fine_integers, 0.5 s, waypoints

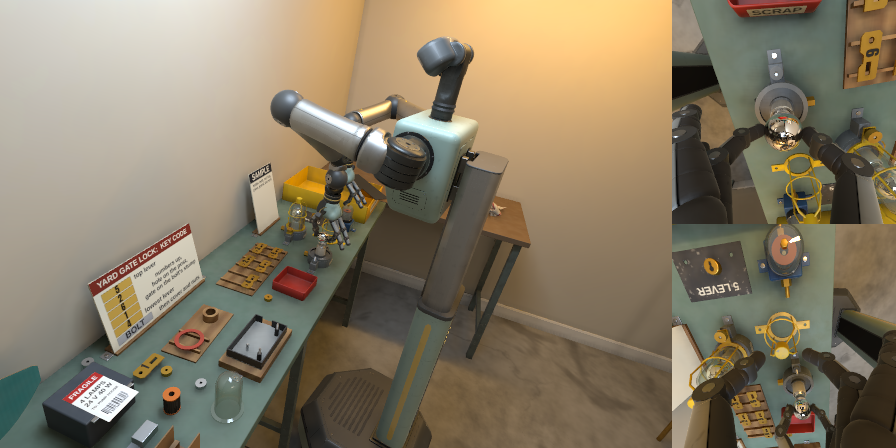R 400 -182 182, -1 0 -100, -99 -11 1, 42, tips 0 -31 145, 23 103 129, 0 29 146, -23 103 129. L 350 9 114, 5 0 -100, 100 -3 5, 41, tips 0 29 145, 23 -93 137, 0 -29 147, -23 -93 137. Base. Camera -190 1159 824, 35 -82 -46, -87 -47 16
40002,-18221,18190,23386,-20925,-133,4182,0,-3092,14469,2303,10293,12869,0,2860,14641,-2303,10292,12870,34985,909,11376,22354,21606,550,4050,0,2942,14500,2303,-9272,13691,0,-2878,14714,-2303,-9311,13702,0,0,0

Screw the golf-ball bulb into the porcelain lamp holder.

40023,-18163,18203,23384,-20987,-134,4246,0,-3070,14471,2303,10237,12887,0,2962,14638,-2303,10238,12886,35014,960,11402,24087,19533,440,2498,0,2578,14371,2303,-9234,13630,0,-2291,14593,-2303,-9639,13391,-2,9,1
